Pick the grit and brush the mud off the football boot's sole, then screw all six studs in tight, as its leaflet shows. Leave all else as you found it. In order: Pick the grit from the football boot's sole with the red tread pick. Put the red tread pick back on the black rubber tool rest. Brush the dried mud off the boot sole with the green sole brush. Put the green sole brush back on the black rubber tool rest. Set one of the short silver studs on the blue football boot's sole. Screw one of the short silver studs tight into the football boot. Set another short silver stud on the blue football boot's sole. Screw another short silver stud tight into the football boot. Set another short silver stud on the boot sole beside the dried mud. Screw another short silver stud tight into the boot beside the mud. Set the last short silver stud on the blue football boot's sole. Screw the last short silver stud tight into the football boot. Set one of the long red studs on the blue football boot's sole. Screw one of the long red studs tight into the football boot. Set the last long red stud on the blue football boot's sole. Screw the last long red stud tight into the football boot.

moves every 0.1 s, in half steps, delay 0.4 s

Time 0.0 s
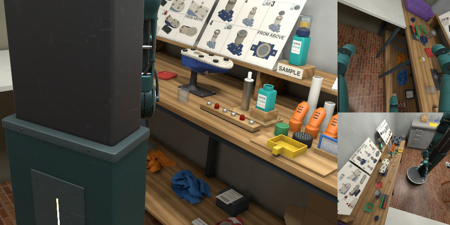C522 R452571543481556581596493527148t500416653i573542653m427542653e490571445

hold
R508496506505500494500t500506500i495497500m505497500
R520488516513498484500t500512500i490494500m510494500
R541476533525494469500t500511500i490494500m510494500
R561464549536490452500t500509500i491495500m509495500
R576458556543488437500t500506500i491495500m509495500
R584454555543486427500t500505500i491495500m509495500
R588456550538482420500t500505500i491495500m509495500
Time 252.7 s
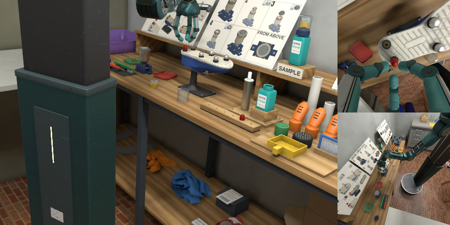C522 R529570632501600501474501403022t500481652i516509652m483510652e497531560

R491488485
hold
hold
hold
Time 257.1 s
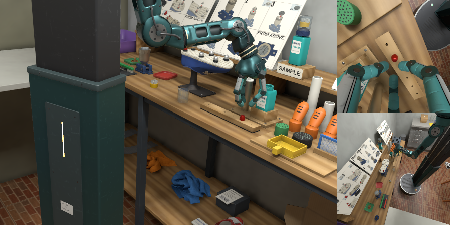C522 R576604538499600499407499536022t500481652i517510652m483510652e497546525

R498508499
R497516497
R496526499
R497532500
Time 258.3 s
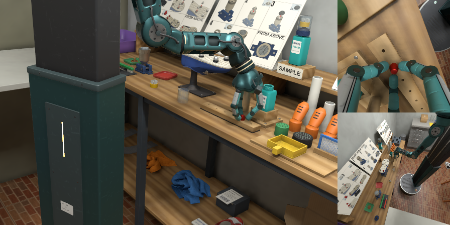C522 R575615538499600499407500536022t500481652i517510652m483510652e497546525

hold
Rt500504500i495497500m504498500
Rt500504500m504498500
Rt500503498i495497497m504498498
Rt500507496i489494493m509495494
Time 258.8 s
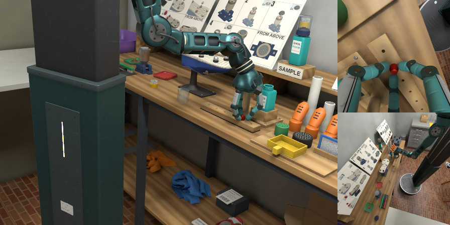C522 R575615538499600499407500536019t500483652i516509653m484509652e497546525

Rt500510494i486492491m512493492
hold
Rt500509496i488493493
hold
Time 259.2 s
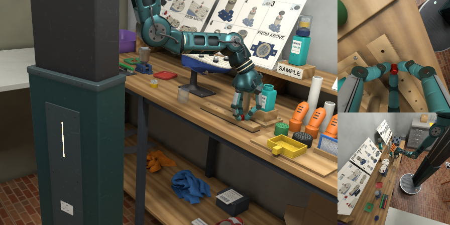C522 R575615538499600499407500536015t500485653i514508653m487508653e497546525

hold
R500496500t500507497i490494495m509495495
R500490500t500503499i495497498m504497498
R500478500
R499464502t500504498
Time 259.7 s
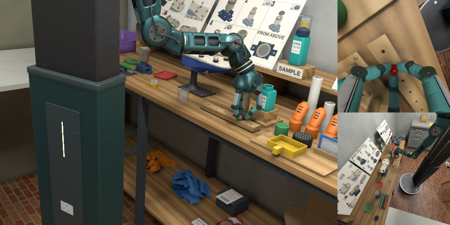C522 R575616538499600499407500536013t500486651i513508652m488507651e497546525

R495442506500494497500
R487424513501488493500
R480426522502478488500
R472440529503470484500
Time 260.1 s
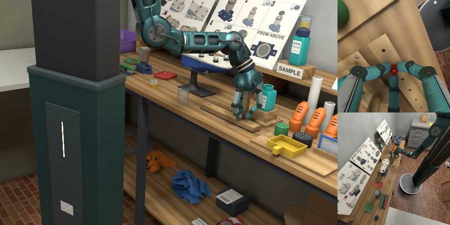C522 R575613538499600499407500536014t500485652i514508652m487507652e497546525

R470448535504466483500
R468450536502466481500
R470452535502468481500
R470452535504468483500
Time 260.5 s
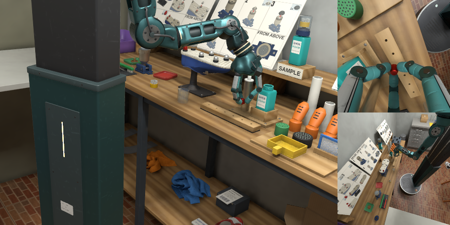C522 R573600541505600500404504528014t500485652i514508652m487507652e491547524

R470452535504468483500
R470452535503466480500
R470452535503466480500
R469452539504466483500
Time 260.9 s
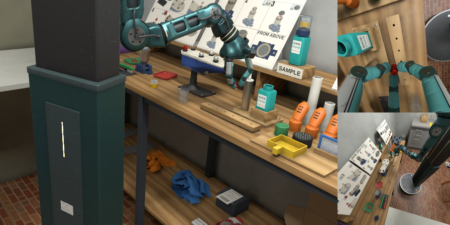C522 R567589548518598504402518505014t500485652i514508652m487507652e480549520

R467454551501466486500
R466462565500466490500
R468476585496468499500
R471488600492472507500
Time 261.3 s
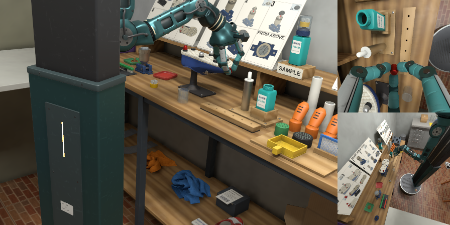C522 R561578555530595511407531482014t500485652i514508652m487507652e472549516

R474496610488476511500
R474500610489480514500
R472502608489480514500
R472502608489478514500
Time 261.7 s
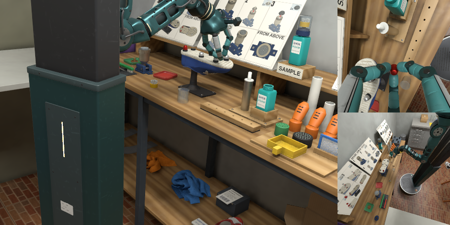C522 R554571569533593518416538460014t500485652i514508652m487507652e471549515

R472500608489478514500
R475500608489478514500
R475500608489480514500
R474500610489480514500
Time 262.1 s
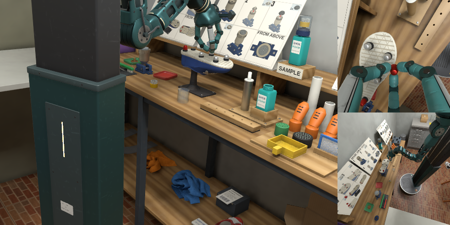C522 R548570592522596514421527444014t500485652i514508652m487507652e484548527

R473500607490480512500
R474500602491480511500
R480500579492484509500
R486500553495490506500
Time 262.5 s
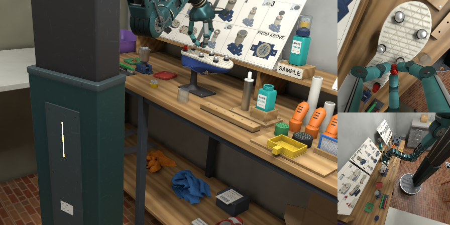C522 R542571614511599508429513431014t500485652i514508652m487507652e493543546

R494500523
R498498506502498501500
hold
R501500498
